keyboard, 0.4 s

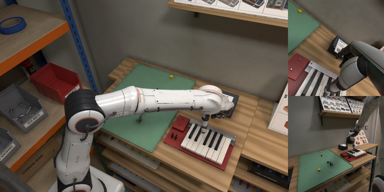R 233 820 621, 1 100 -3, 56 2 83, 72, tips 21 4 179, 27 134 180, 7 61 131, -14 57 94, -31 55 84. Base. Camera 1801, -6 71 70, 100 9 0

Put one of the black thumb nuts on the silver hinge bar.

> z27 thumb 0 -6 -1 index -3 3 -1 middle 1 2 -9
